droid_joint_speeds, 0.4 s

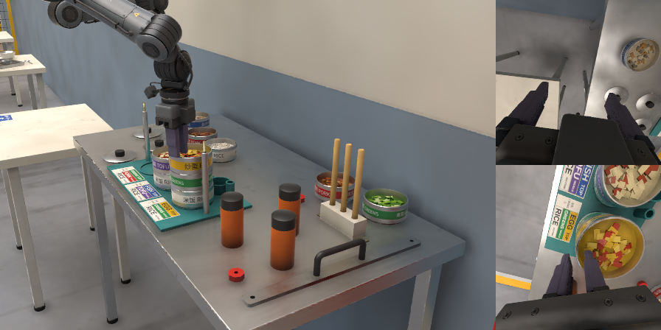R joints -58 25 44 98 -63 -32 93, 18 -557 173, 1 1 -100, 84 55 2, 22. L joints -29 -5 10 129 4 -99 -15, 257 296 259, 0 0 -100, 0 -100 0, 94. Torso joints 759. Base. Camera -343 -1613 583, 43 82 -38, 89 -46 0

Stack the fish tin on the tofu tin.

[0.07, 0.00, 0.06, 0.49, -0.43, -0.22, 0.59, 0.77, 0.00, 0.00, 0.00, 0.01, 0.00, -0.01, 0.00, 0.00, -0.003, 0.000, 0.000, 0.000]
